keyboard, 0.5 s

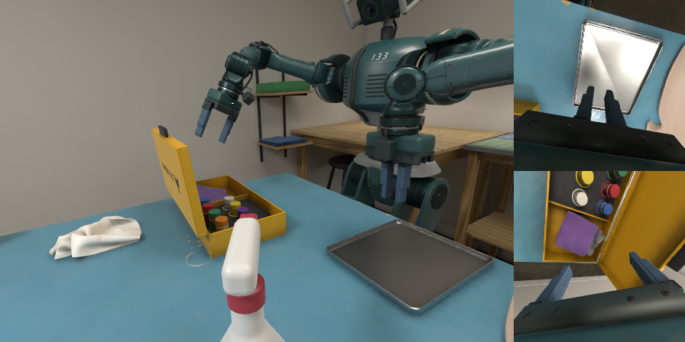R -137 116 767, -43 89 -14, -43 -34 -84, 101. L 260 212 495, 0 100 -1, 46 -1 -89, 20. Base. Camera 338, -2 29 96, 100 6 0

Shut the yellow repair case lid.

R> a5 r23 s21 i2 q15 j11
